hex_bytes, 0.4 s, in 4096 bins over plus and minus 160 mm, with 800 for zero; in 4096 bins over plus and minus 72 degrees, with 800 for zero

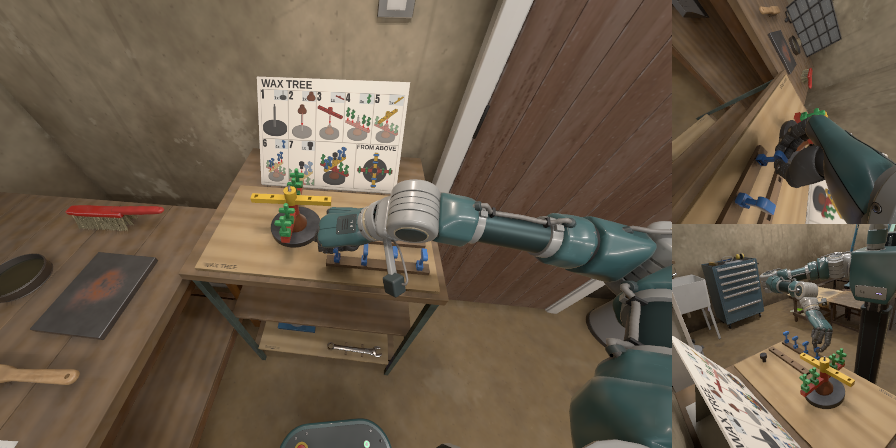R 2 436 319, -1 92 39, -100 -4 8, 6, tips 16 38 123, 23 60 125, 6 58 124, -10 40 62, -21 39 56. Camera 1375, 0 75 66, 100 0 0

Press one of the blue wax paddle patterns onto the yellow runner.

72682D6DF800800800FFF80081D7EE7FF7EE7F28077ED7F18018007DA7F78047EA
